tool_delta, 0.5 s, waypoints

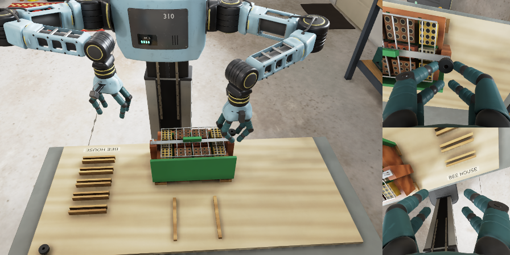R -251 638 789, 0 100 0, -97 1 25, 59, tips 19 -38 131, 19 38 131, -19 37 131, -19 -37 131. L 135 676 709, 0 100 0, 98 0 20, 20, tips 19 17 131, 19 -19 131, -19 -11 129, -19 11 129. Base. Camera 1681, 0 67 74, 100 0 0

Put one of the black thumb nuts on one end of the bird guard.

R500500500500500500501t500500500i500500500m500500500r500500500 L501499503500500500485t500494498i501511497m500502499r500498499 B500500500
